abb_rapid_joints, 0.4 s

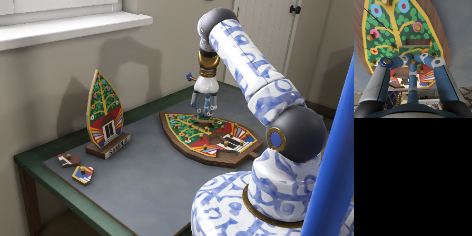R joints 20 61 -34 67 33 62 71, 523 -358 87, -2 1 -100, -60 -80 1, 7, tips 0 -11 146, 10 6 146, -10 6 147. Torso joints 509. Base. Camera -137 612 653, 56 -69 -45, -76 -65 6
MoveAbsJ [19.7,60.7,-34.0,67.5,32.9,62.1,71.3], vmax, fine, tool0;
g_MoveTo 6.9;
Set_thumb [0.0,-11.2,146.1];
Set_index [9.9,5.7,146.4];
Set_middle [-10.3,5.7,146.5];
Set_torso [509.2];
Set_base [0.0,0.0,0.0];

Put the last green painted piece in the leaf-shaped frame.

MoveAbsJ [21.1,63.3,-33.6,65.6,33.8,61.0,72.6], vmax, fine, tool0;
g_MoveTo 0.0;
Set_thumb [0.0,-3.1,141.9];
Set_index [-1.4,-0.2,140.2];
Set_middle [1.0,-0.1,140.3];
